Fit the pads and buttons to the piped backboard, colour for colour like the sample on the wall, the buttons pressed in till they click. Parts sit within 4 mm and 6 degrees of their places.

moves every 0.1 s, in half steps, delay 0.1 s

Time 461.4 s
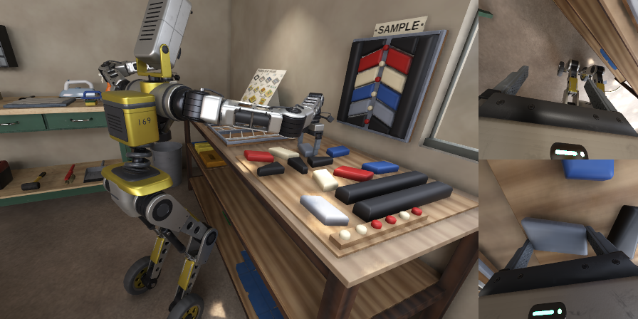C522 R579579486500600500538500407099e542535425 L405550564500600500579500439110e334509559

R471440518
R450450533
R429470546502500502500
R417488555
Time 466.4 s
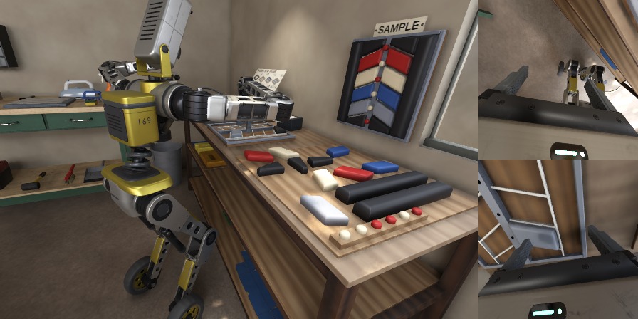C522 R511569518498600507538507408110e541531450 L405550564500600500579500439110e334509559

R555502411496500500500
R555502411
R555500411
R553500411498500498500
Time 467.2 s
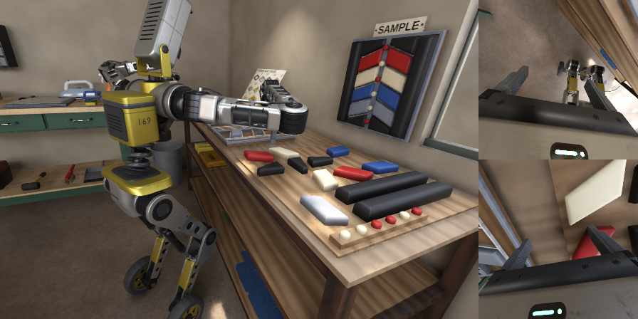C522 R534570482499600505538505408110e537529407 L405550564500600500579500439110e334509559

R555502411
R555502411498500500500
R555500413
R555500413
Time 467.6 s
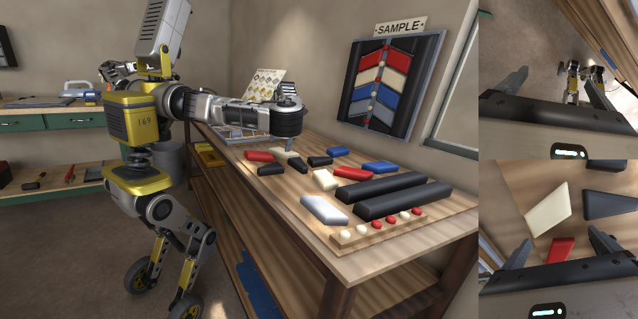C522 R547570460499600503539503408110e528525390 L404550564500600500579500439110e334509559

R555500411498502498500e459490449
R555502411496502498500e462496458
R555500411
R555500411
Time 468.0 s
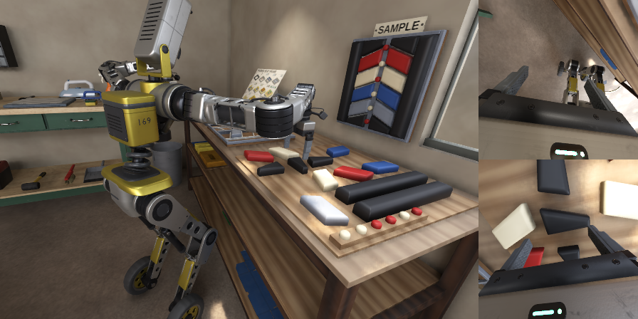C522 R560570441499600502538502407110e519523381 L404550564500600500579500439110e334509559

R555502411498500500500
R553502413
R549504421498500498500
R540508434
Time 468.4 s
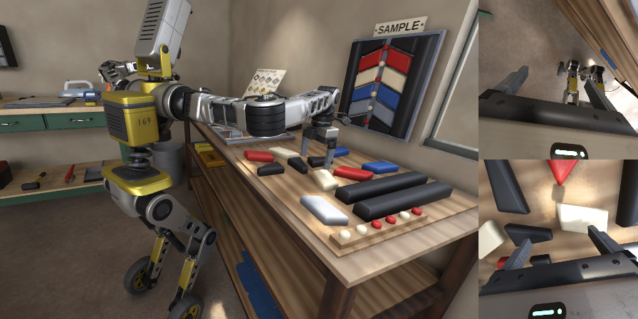C522 R570570424499600501538501407110e515522377 L405550564500600500579500439110e334509559

R527516458
R513520481498500500500
R504514494
R502506500
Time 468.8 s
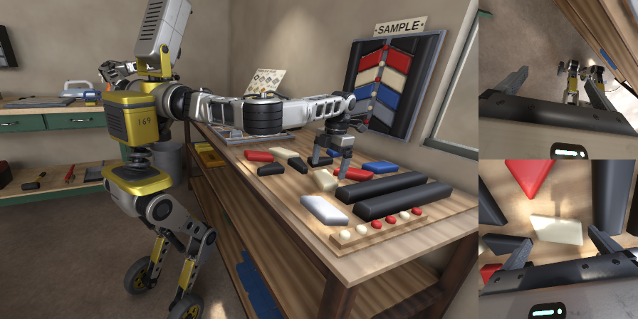C522 R575573416499600500538500407110e514521377 L405550564500600500579500439110e334509559

hold
hold
R498514500500500498500e498504498
R496528502e492506494
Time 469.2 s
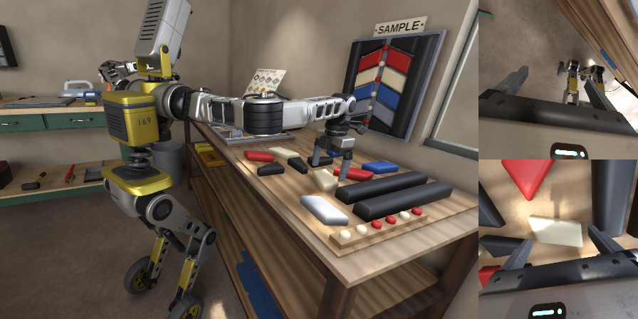C522 R575576416500600500538500408110e514522377 L404550564500600500579500439110e334509559

R496532502
R498528500
R500520500
R500512500
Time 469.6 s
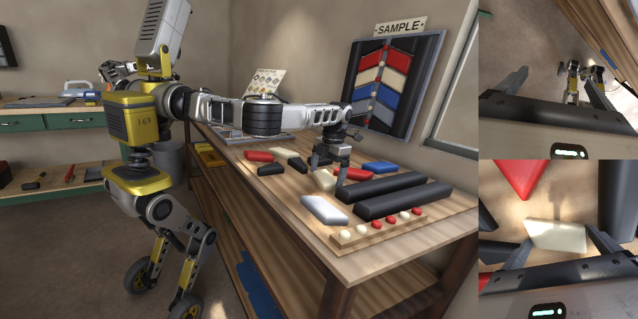C522 R574581417501600500538500407110e514522376 L405550564500600500579500439110e334509559

hold
hold
hold
R500500500500500500460
R500500500500500500460
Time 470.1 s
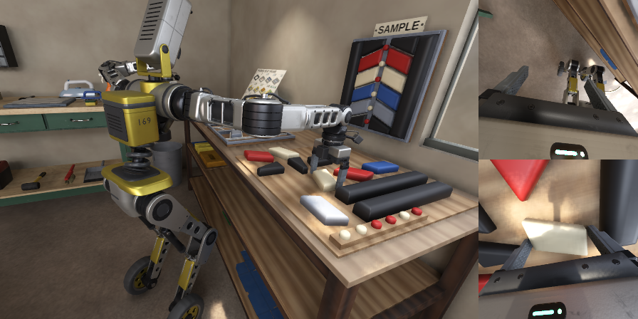C522 R574582417501600500538500407104e514522376 L404550564500600500579500439110e334509559

R500500500500500500460
R500500500500500500490
R500488500500500500490
R500468500500500500490
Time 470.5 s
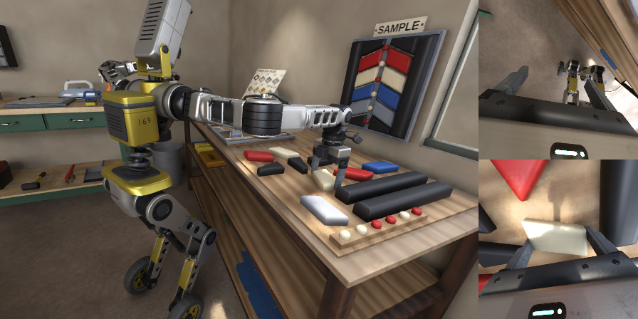C522 R574581416500600500538500407099e514522376 L405550564500600500579500439110e334509559

R495450512
R490440531
R483448557
R473468581
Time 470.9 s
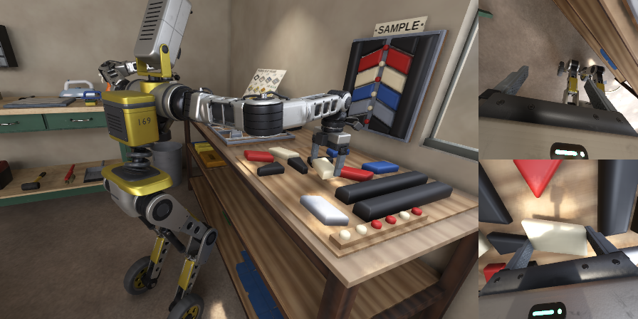C522 R572569423501600500538500407099e516522378 L404550564500600500579500439110e334509559

R468486594502498502500
R468496600
R468500600
R466500600502500500500
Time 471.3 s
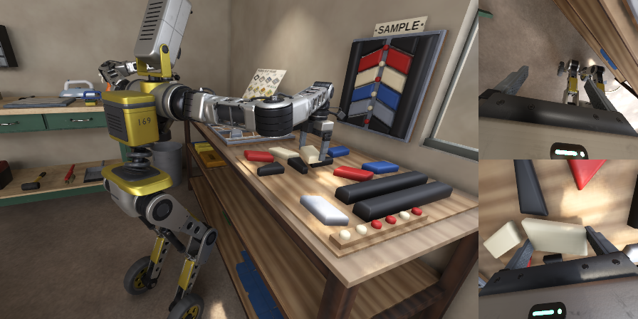C522 R565568444500600501539501408099e524524386 L405550564500600500579500439110e334509559

R466500600
R466500600502500502500
R468498600504500502500
R468498600
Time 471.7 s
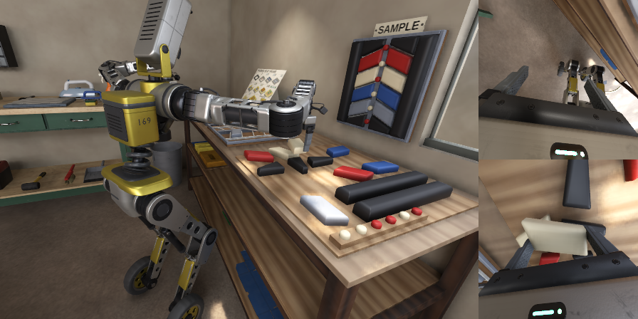C522 R557567469499600503538503408099e533528399 L405550564500600500579500439110e334509559

R468500600e537510576
R468500600502500500500e531504580
R468498598
R466500598502500500500
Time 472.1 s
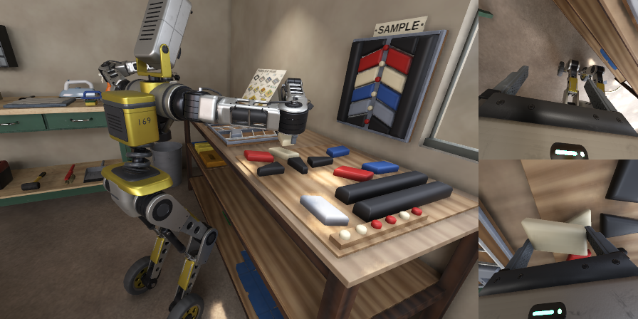C522 R551567488499600503538503408099e540529417 L405550564500600500579500439110e334509559

R468500600502500500500
R468498600
R466498600502500500500
R466500598504500500500
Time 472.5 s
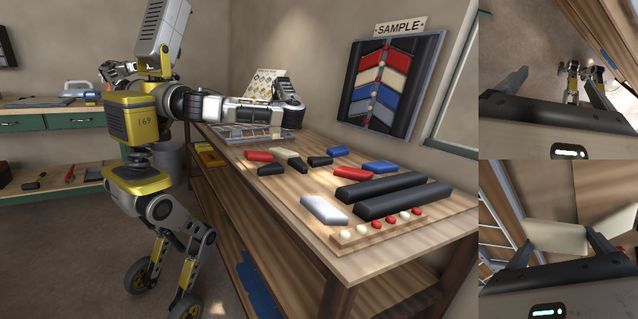C522 R544567510499600504538504408099e542531438 L405550564500600500579500439110e334509559

R468500598
R468498600
R466498600502500500500
R468500600
